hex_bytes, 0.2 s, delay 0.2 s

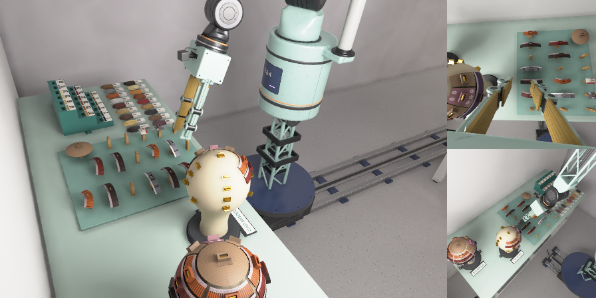R -73 549 849, -27 93 -23, -37 11 92, 52. Camera 788, 5 59 81, 100 -8 0

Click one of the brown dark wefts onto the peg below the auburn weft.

92E96690C7F97497E2B4A
